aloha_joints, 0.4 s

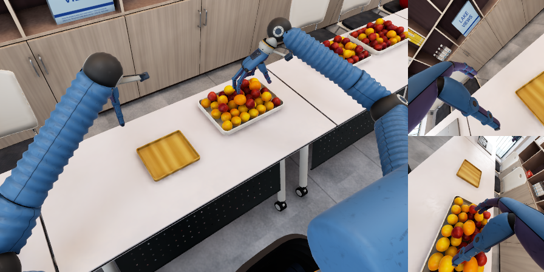R joints 78 57 -53 93 101 -89 -37, 747 -398 916, -10 -11 -99, 30 94 -14, 116, tips 15 -27 139, 24 111 142, 6 111 142, -9 31 71. L joints 92 39 -60 105 58 -97 55, 783 163 1038, 0 0 -100, -100 0 0, 116, tips 15 27 139, 24 -111 142, 6 -111 142, -9 -31 71. Torso joints 238. Camera 127 282 1659, 52 -37 -77, -55 -84 4
[1.599, 0.683, -1.040, 1.833, 1.017, -1.700, 0.955, 1.00, 0.015, 0.027, 0.139, 0.024, -0.111, 0.142, 0.006, -0.111, 0.142, -0.009, -0.031, 0.071, 1.368, 0.994, -0.929, 1.615, 1.757, -1.561, -0.645, 1.00, 0.015, -0.027, 0.139, 0.024, 0.111, 0.142, 0.006, 0.111, 0.142, -0.009, 0.031, 0.071, 0.238]

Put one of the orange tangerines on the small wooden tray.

[1.596, 0.684, -1.041, 1.835, 1.016, -1.699, 0.956, 1.00, 0.015, 0.027, 0.139, 0.024, -0.111, 0.142, 0.006, -0.111, 0.142, -0.009, -0.031, 0.071, 1.383, 0.936, -0.962, 1.490, 1.875, -1.563, -0.960, 1.00, 0.015, -0.027, 0.139, 0.024, 0.111, 0.142, 0.006, 0.111, 0.142, -0.009, 0.031, 0.071, 0.239]
